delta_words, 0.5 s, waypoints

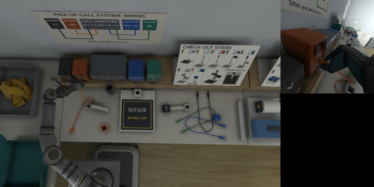R -363 1175 338, 8 83 55, 99 -11 2, 4, tips 15 28 104, 13 51 104, 5 38 53. Base. Camera 1314, 0 98 22, 100 0 0

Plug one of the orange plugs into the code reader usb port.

R left 7 down 1 away 14 tipnear 1 ccw 1 close 4t505536479i508465477m500500500 B500500500
